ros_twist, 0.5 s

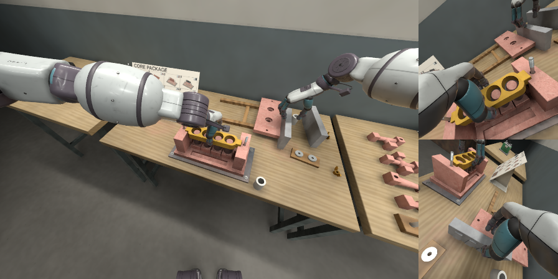R 739 -414 146, -5 -14 -99, 35 92 -15, 43, tips 21 26 153, 30 89 154, 6 90 154. L 611 -17 143, -1 -1 -100, -94 34 1, 54, tips 21 -22 153, 30 -96 155, 6 -97 154. Base. Head 0 51. Camera 208 0 615, 63 0 -78, 0 -100 0

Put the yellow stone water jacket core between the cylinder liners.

right_twist: {linear: {x: 0.000, y: 0.000, z: 0.000}, angular: {x: 0.00, y: 0.00, z: 0.00}}
right_gripper: {position: 0.043}
right_thumb: {thumb_x: 0.000, thumb_y: 0.000, thumb_z: 0.000}
right_index: {index_x: 0.000, index_y: 0.000, index_z: 0.000}
right_middle: {middle_x: 0.000, middle_y: 0.000, middle_z: 0.000}
left_twist: {linear: {x: 0.000, y: 0.000, z: -0.024}, angular: {x: 0.00, y: 0.00, z: 0.00}}
left_gripper: {position: 0.039}
left_thumb: {thumb_x: 0.000, thumb_y: 0.000, thumb_z: 0.000}
left_index: {index_x: 0.000, index_y: 0.000, index_z: 0.000}
left_middle: {middle_x: 0.000, middle_y: 0.000, middle_z: 0.000}
cmd_vel: {linear: {x: 0.000, y: 0.000}, angular: {z: 0.000}}
head: {pan: 0.00, tilt: 0.00}
